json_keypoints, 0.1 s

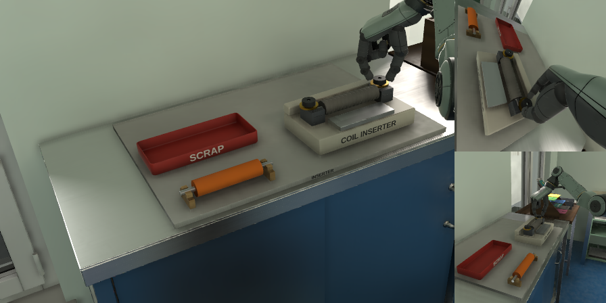R 723 -215 111, 1 0 -100, 63 78 0, 13, tips 19 34 149, 21 78 150, 8 54 76, -14 51 67. Camera -280 421 644, 82 -22 -52, -31 -95 -9
{"arm": {"points": [722.5, -214.3, 230.5, 713.0, -227.6, 110.5, 733.9, -201.6, 110.6], "thumb": [18.6, 33.5, 148.8], "index": [20.6, 78.0, 149.6], "middle": [8.2, 54.1, 75.8], "ring": [-14.1, 51.2, 67.3]}}

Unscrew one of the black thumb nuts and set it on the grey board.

{"arm": {"points": [722.7, -214.3, 238.4, 712.5, -228.4, 118.4, 734.6, -201.0, 118.4], "thumb": [18.5, 31.5, 148.8], "index": [20.6, 81.0, 149.6], "middle": [8.2, 53.3, 76.4], "ring": [-14.1, 51.1, 67.2]}}
